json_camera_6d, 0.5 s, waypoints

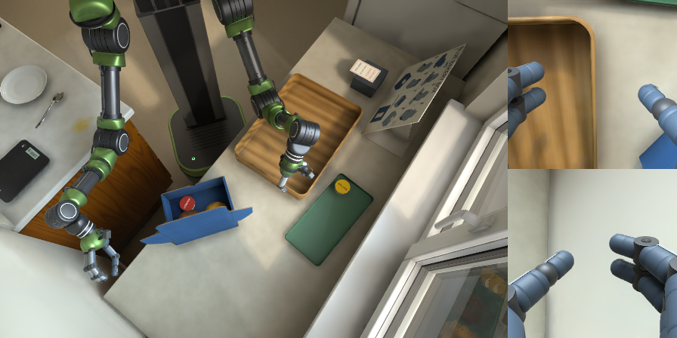R -466 335 1076, 42 90 -11, -42 8 -90, 30, tips 0 -24 146, 12 22 147, -12 22 146. L 139 39 1219, 14 47 87, -67 69 -27, 78, tips 0 48 145, 12 -47 146, -12 -47 147. Base. Camera 2120, -3 -37 -93
{"right": {"position": [-0.466, 0.335, 1.076], "rotation": [0.804, -0.425, -0.416, -0.423, 0.082, -0.902], "gripper": 0.030, "thumb": [0.000, -0.024, 0.146], "index": [0.012, 0.022, 0.147], "middle": [-0.012, 0.022, 0.146]}, "left": {"position": [0.139, 0.039, 1.219], "rotation": [0.728, 0.551, -0.408, -0.672, 0.691, -0.265], "gripper": 0.078, "thumb": [0.000, 0.048, 0.145], "index": [0.012, -0.047, 0.146], "middle": [-0.012, -0.047, 0.147]}, "base": [0.000, 0.000, 0.000]}

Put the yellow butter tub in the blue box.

{"right": {"position": [-0.465, 0.335, 1.075], "rotation": [0.804, -0.425, -0.416, -0.423, 0.082, -0.902], "gripper": 0.029, "thumb": [0.000, -0.024, 0.146], "index": [0.012, 0.022, 0.147], "middle": [-0.012, 0.022, 0.146]}, "left": {"position": [0.341, 0.038, 1.276], "rotation": [0.912, 0.300, -0.279, -0.383, 0.864, -0.326], "gripper": 0.081, "thumb": [0.000, 0.051, 0.145], "index": [0.012, -0.049, 0.147], "middle": [-0.012, -0.049, 0.147]}, "base": [0.000, 0.000, -0.001]}
